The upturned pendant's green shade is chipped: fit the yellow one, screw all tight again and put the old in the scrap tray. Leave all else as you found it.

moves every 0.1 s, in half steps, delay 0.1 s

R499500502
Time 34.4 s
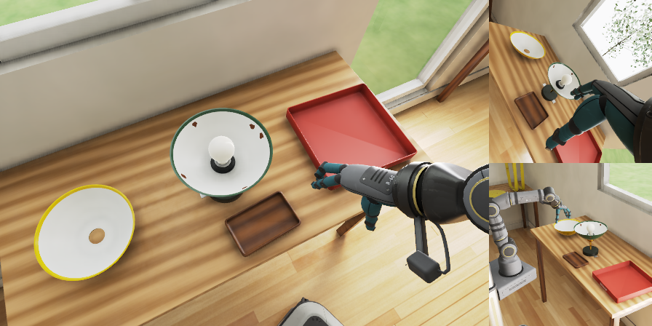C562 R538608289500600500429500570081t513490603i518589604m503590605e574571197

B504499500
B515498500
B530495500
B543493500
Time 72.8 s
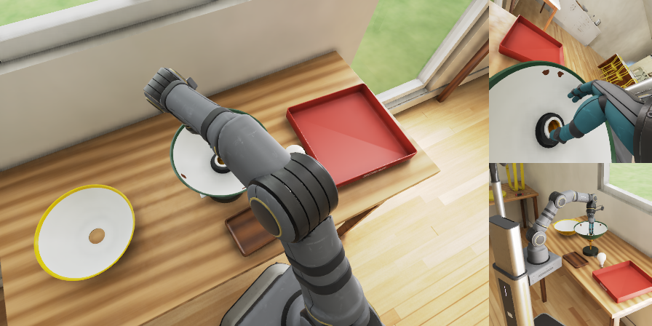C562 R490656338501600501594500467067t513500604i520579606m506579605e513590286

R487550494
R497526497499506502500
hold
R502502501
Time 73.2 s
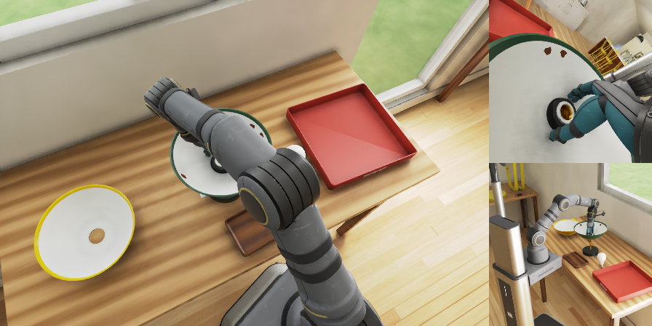C562 R488663337500600500591500458067t513500604i520579606m506579605e512593288

hold
hold
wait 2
R500502500t500506500i500495500m500495500
Rt500512500i500490500m500489500
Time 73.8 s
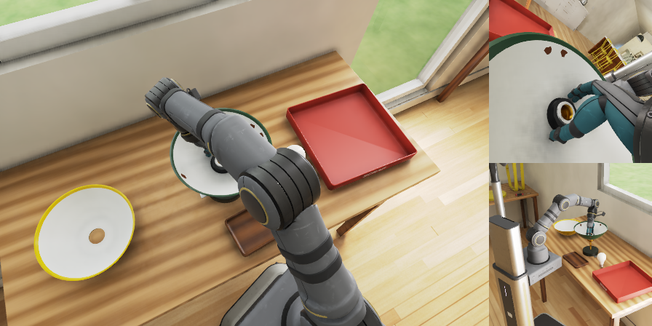C562 R489663337500600500591500458065t513501604i520578606m506579605e512593288

Rt500512500i500489500m500488500
Rt500512500i500489500m500488500
R500500500500496500500t500502500i500501500m500500499
R499500502500492500500t501516498i499496499m500495498
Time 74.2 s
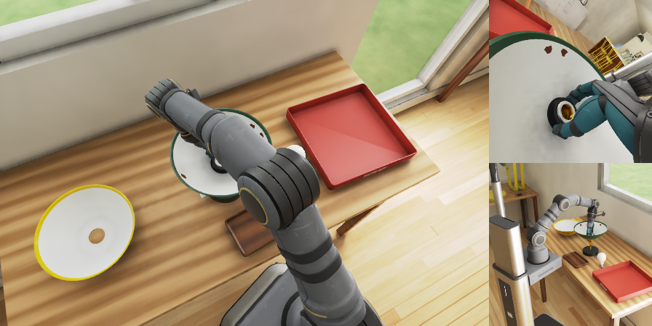C562 R489663337500600500591500458049t513508605i520569606m506569606e512593288

R499500502500486500500t502529494i499490499m499489497
R502500501500480500500t502535491i499485498m499484496
R502498501500474500500t502533491i499485498
R502498501500466500500t502536489i499481497m500480495
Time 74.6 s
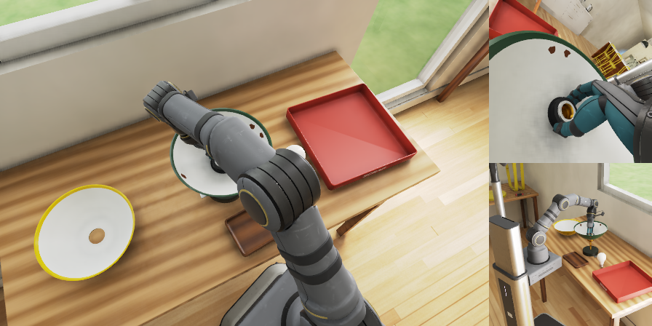C562 R488663337500600500595500468046t513511604i520569605m505570605e512591287

R502498501500454500500
R502498501500440500500
R502500501500422500500
R502500501500406500500
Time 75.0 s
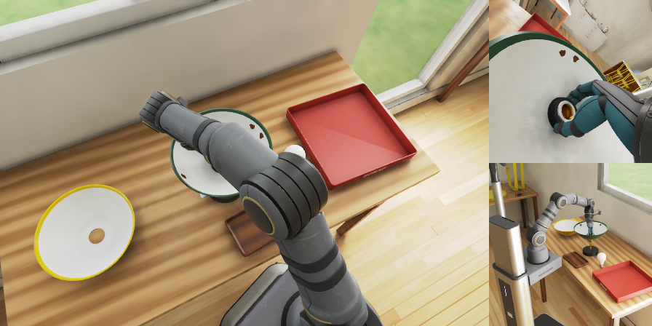C562 R488663337500600500600500499046t512511605i520568605m505570605e513587283

R502500501500388500500
R502498501500374500500
R502498501500364500500
R502498501500360500500
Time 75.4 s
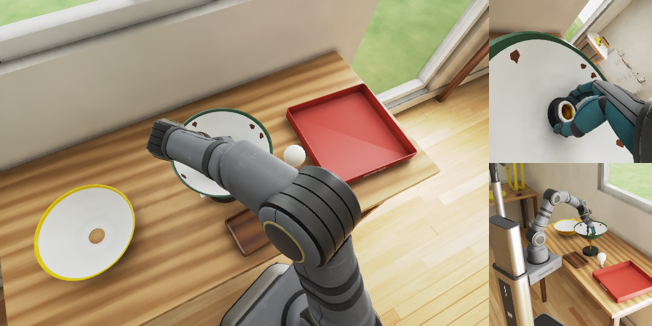C562 R488663337500600500577500563046t512510605i520568605m505569605e521578272

R502500501500360500500
R502500501500364500500
R502500501500382500500
R502500501500404500500
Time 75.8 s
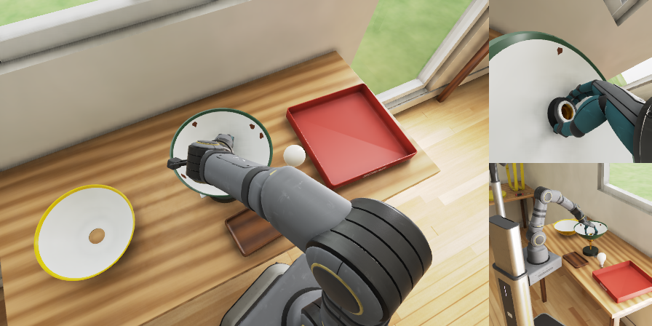C562 R488663337500600500503500600046t512511604i520568605m505569605e530572261

R502500501500420500500
R502500501499428502500
R502500501499436502500
R501500502499442502500
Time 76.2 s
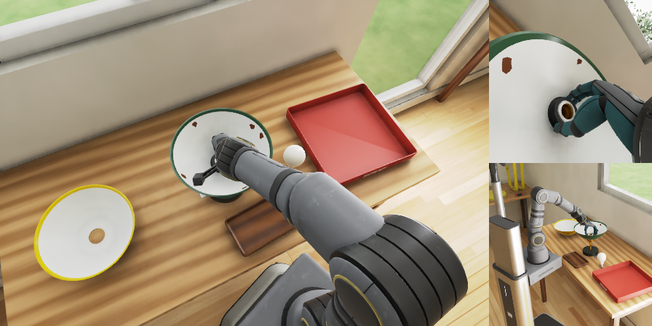C562 R489663337500600500462500592046t512511604i520569605m505570605e534571258

R501500502500446500500
R501500502498448499500t504535489
R501500502498446499500e524504527
R499500502498430501500
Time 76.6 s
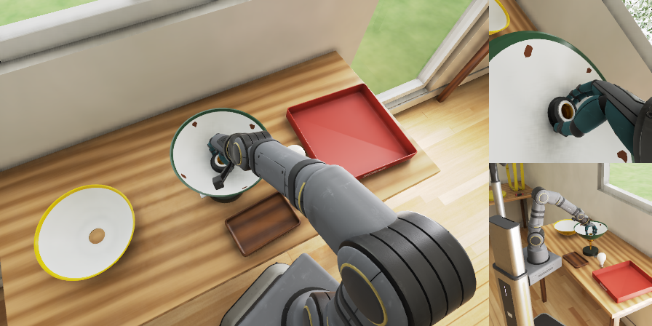C562 R489663337501600501438500579046t513511604i520569605m505570605e536571260

R499500502498408501500
R499500502497386503500
R499498502497370503500
R499498502497362503500
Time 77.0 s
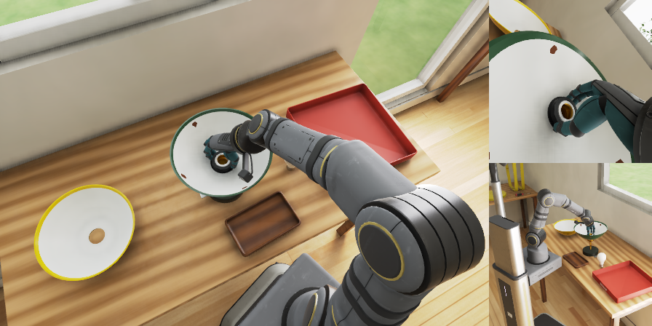C562 R489663337501600501405501531046t513511604i520569605m505570605e544575272

R500498500498360501500
R500498500498360499500
R500498500498360499500
R500500500498360499500
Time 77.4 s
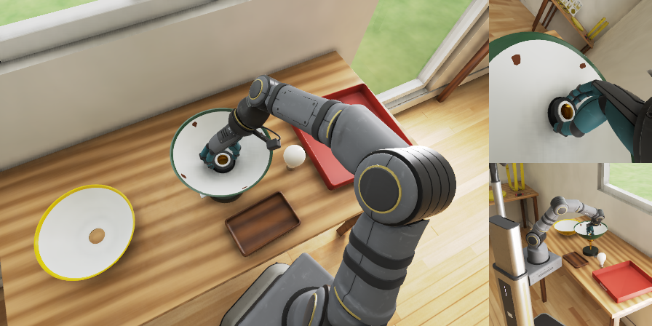C562 R489663337500600501413500451046t513511604i520569605m505570605e547587290

R500500500498362499500
R500500500498372499500
R500500500500392500500
R500500500500422500500t503534490i498481497
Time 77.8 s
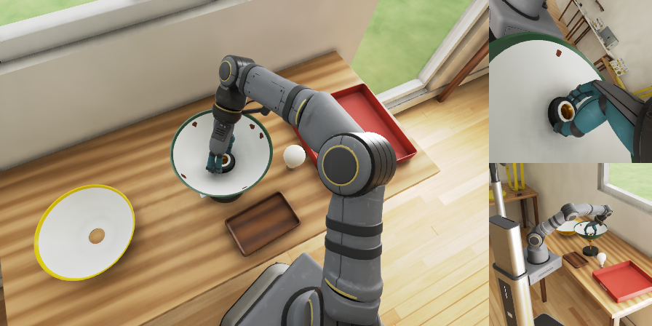C562 R489663337499600500470500405046t513511604i520569605m505570605e539599302

R501500498501456498500
hold
hold
hold
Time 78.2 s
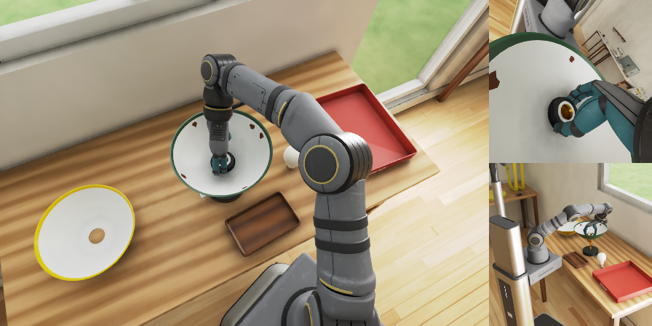C562 R489662337500600500489500401046t513511604i520569605m504569605e535601303

R500500500500502500500t502527494i498486498m501486497
R500500500500504500500t501509499i499495500m500495499
R502500501500506500500t500499500i500501500m500501500
R502500501500510500500t500499500i500501500
R500500500500522500500t500499500i500502500m500502500
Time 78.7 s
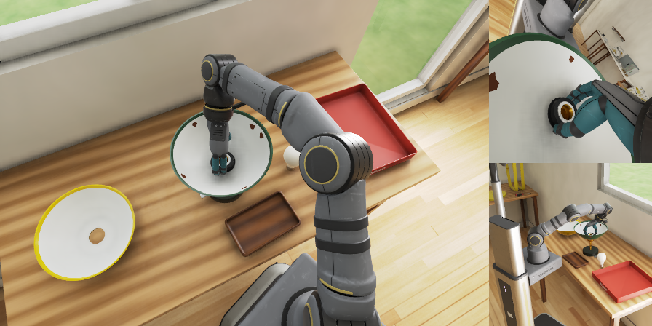C562 R489663337500600500487500401050t512508604i520570606m505571605e536601303

R500500500500540500500t501499500i500502500m500503500
R500498500500576500500t501494500i500506500m500506500
R500498500500608500500t501488500i500512500m500510500
R500498500500632500500t501491500i500512500m500507500
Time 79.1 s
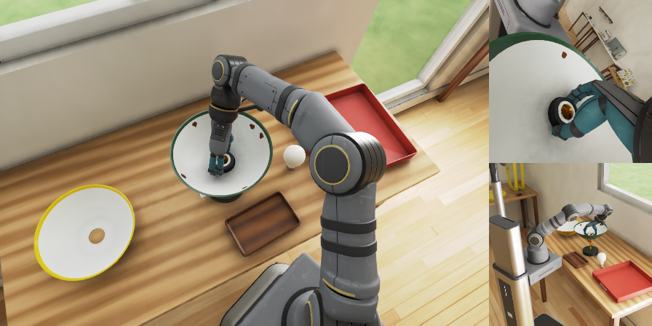C562 R489663337500600500452500412061t513503605i520577606m505577606e541596299

R500498500499642502500t500496500i500504500m501502500
R500498500499646502500t500501500i500497500
R502498501499646502500t500502500i500495500
R502500501500646500500
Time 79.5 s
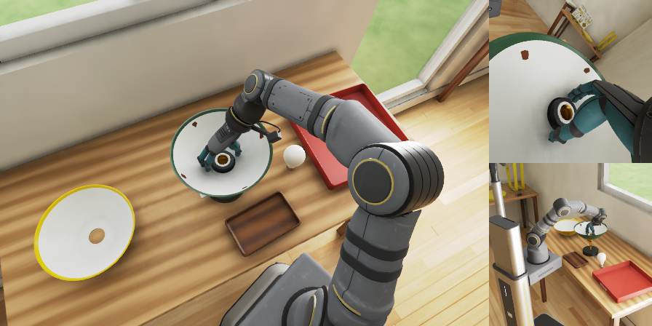C562 R488662337500600500403500475067t513499605i520579606m506579606e548583285

R502500501500646500500
R502500501500640500500
R504502501500634500500
R502500501502612501500
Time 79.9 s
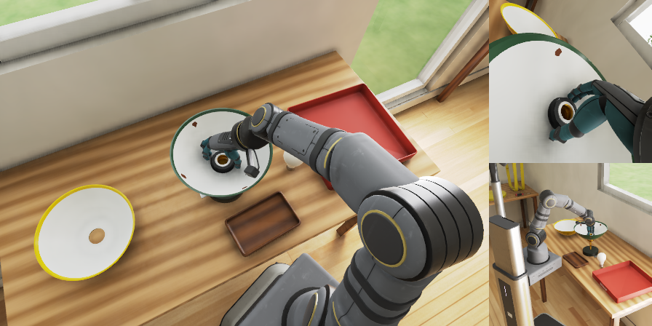C562 R489663337501600499416501554066t513500605i520578606m506579606e541573267

R499498502502586501500
R498496501502566501500
R498498501500556500500
R496498499500554500500
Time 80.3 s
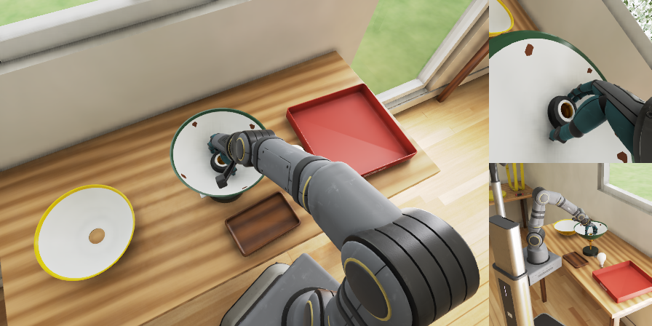C562 R489663337500600499448501586066t513500605i520578606m506579606e535571259

R498498501500556500500
R499498502502564501500
R501498504502574501500
R501496504504580499500
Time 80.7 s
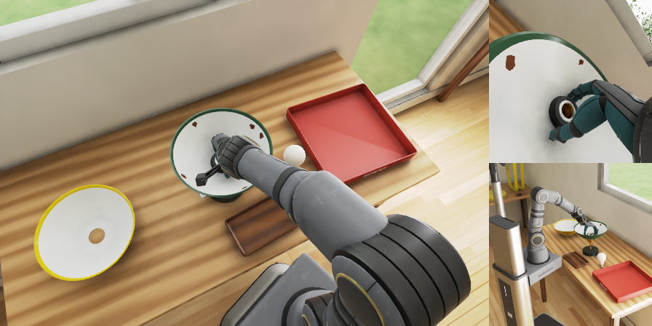C562 R489663336500600499481501598066t513500605i520578606m506579606e533571259

R500496506502596499500e465510524
R499498504502616499500
R498500501502634501500
R499500502500644500500
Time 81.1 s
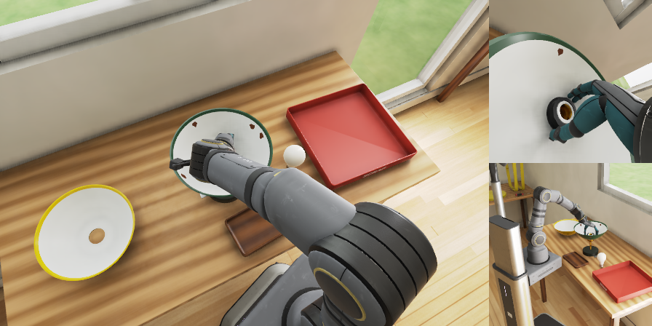C562 R489662337500600500542500591066t513500605i520578606m506579606e526574264

R500500500500646500500
R500502500498646499500
R499502498499644498500
R501502498498644499500
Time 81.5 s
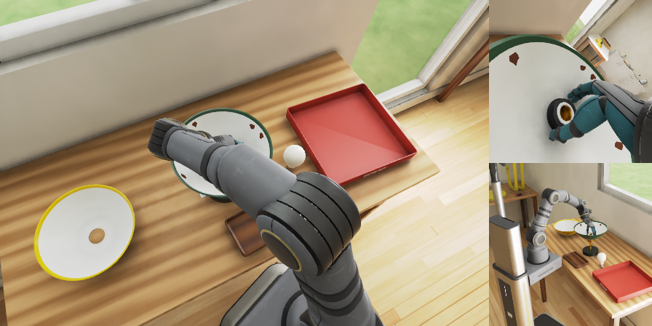C562 R489662337500600501596500529066t513500605i520578606m506579606e514582276

R499502498498628499500
R500502500498608499500
R500500500498572499500e494536540
hold
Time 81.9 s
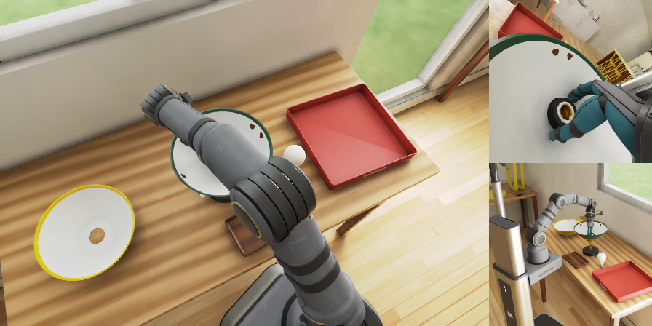C562 R489662337500600500593500464066t513500605i520578606m506579606e509592285

R500500500500514500500
hold
hold
hold
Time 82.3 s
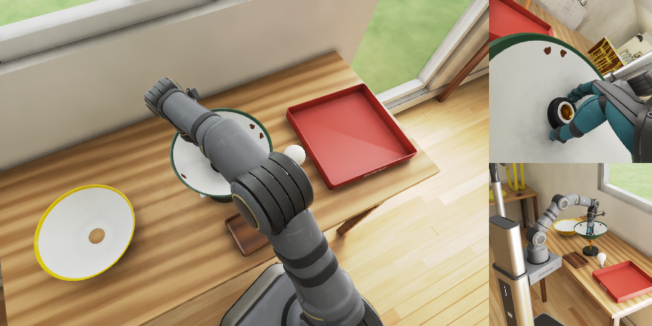C562 R488663337500600500591500458066t513500605i520578606m506579606e509593287

R502498501499498502500t500504500i500498500m500496500
R502498501499494502500t500509500i500492500m500491500
R502498501500482500500t500512500i500490500m500488500
R500500500500462500500t500511500i500490500m500488500
R500500500500426500500t499500500i500491500m500495500
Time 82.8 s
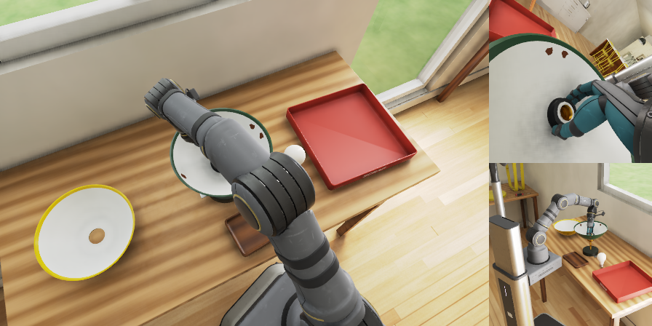C562 R489662337500600500594500466049t513508605i520569606m506569606e510591286

R502500501500390500500t499499500i500501500m500499500
R500498500500366500500t499508500i500498500m500496499
R498498499500356500500t500518498i499496499m500493498
R500498500500354500500t501523497i499492499m500490498
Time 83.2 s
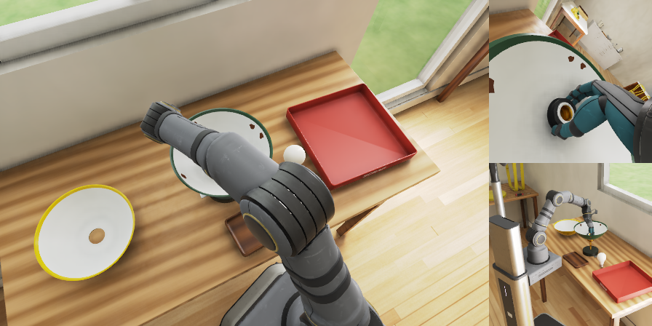C562 R489662337500600500594500533048t514508605i520568606m505568606e515582276

R500498500500354500500i499492499
R502498501500354500500t500522496i499490499m500488497
R502498501500358500500
R502498499500370500500
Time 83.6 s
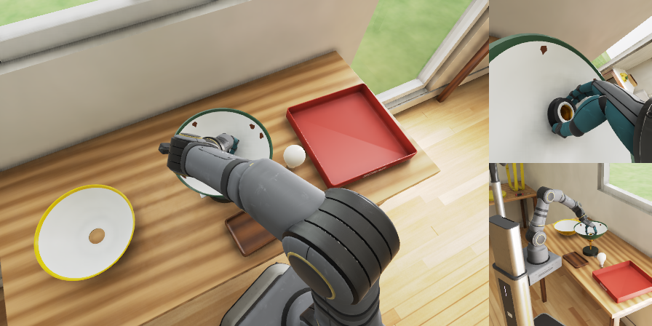C562 R488662337500600499538501593046t514509605i520568605m505568606e526573264

R502500499500386500500
R502500499500398500500
R502500499500416500500
R502500501500430500500
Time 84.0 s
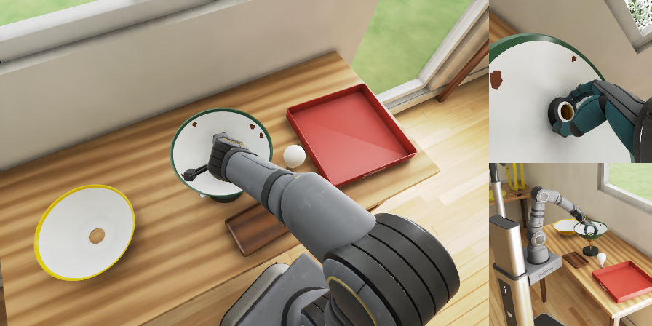C562 R488662337501600499477501597046t514510604i520569606m505570605e533571258

R502500501500442500500
R503500503500446500500t499519497m500485497
R503500503499446502500
R503500503499440502500e520504524
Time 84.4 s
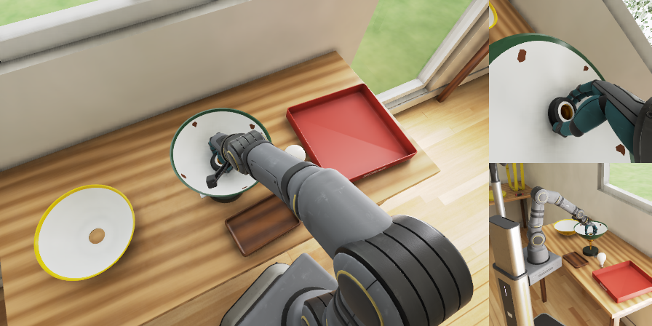C562 R488662337501600500446500584046t514510604i520569606m506570606e535571259

R501500502499428502500
R501498502499416502500
R501498502499402502500
R501498502498384501500
